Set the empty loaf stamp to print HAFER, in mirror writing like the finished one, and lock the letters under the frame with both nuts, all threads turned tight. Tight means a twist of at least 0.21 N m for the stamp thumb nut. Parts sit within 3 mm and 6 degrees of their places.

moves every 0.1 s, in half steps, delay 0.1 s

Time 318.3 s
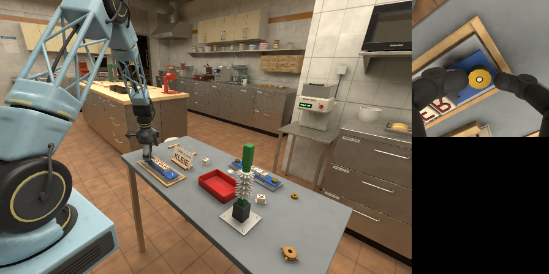C521 R424618476499600507486493599028t500473657i530622660m500524660r470624657e427458400

Ri500503497m500495500
Rm500495500
R499500499500504500500m500495500
R499500499500524500500t500503500i500503497m500496498r500499501
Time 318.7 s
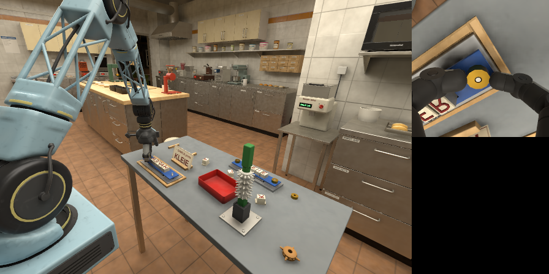C521 R424618476499600507486493599025t500472657i530621660m500520660r470624657e427458400

R500500500500546500500t500510496i500500499m500487492r500494505
R500500500500558500500t500515493i500497503m500479486r500493506
R500500500500560500500t500516492i500494505m500477486r500492506
R500500500500560500500t500517493i500494505m500477487r500492506
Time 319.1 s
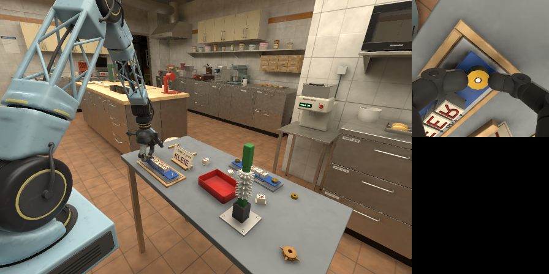C521 R424618476501600507523493597021t500474657i530617664m500518658r470618663e420457401

R500498500500556500500i500493505r500492506
R499500501500536500500t500516492i500494504r500492505
Ri500496503r500492505
Ri500495503m500477487r500492505
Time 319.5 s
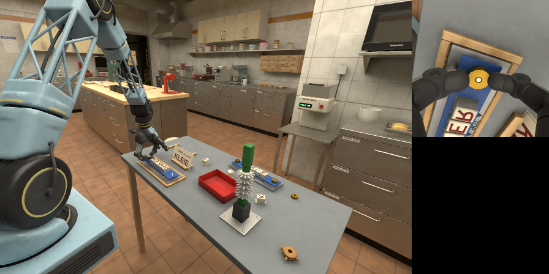C521 R424617476503600506548493587020t500475657i530610669m500519659r470609669e416457401

Rr500492505
R500502500500504500500i500498501r500492505
R500502500500520500500i500497501r500493503
R500502500499538499500e486502503
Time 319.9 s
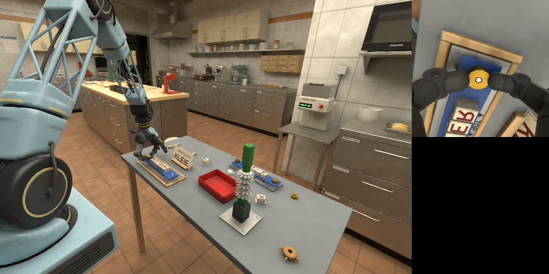C521 R424617476503600506550493586020t500475657i530606671m500519659r470600674e415457401

R499502501499548499500i500496502r500497501e489502503
R500502500500546500500i500494503r500497501e493502504
R500502500500530500500
hold
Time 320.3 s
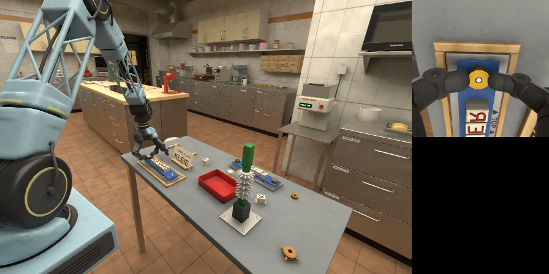C521 R424617476505600505574493567020t500475657i530600674m500519659r470595676e413457402

Ri500496501
hold
Rt500511494m500482491
R500500500t500504498i500502500m500493497
Rt500499500i500503499m500500501
R500500500m500501500
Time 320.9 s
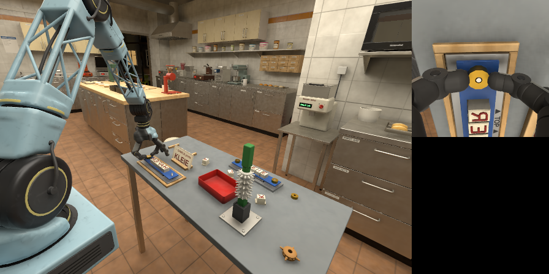C521 R424617476505600504575493565020t500475657i530597675m500519659r470594676e412457402

R500500500t500499500
R500498500t500499500m500501500
R500492500t500497500m500503500
R500484500t500493501i500509495m500509500r500510495
R501476499t500491501i500516491m500511500r500520489
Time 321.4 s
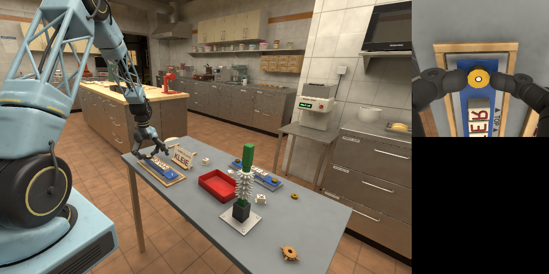C521 R424616476505600504576493565026t500472657i530598675m500522660r470594676e412457401

R501462499t500494500i500516490r500518490
R507448499t500497500i500515489r500516490
R527424490501492501500i500512490r500512491
R552412482503484503500i500509493r500510492
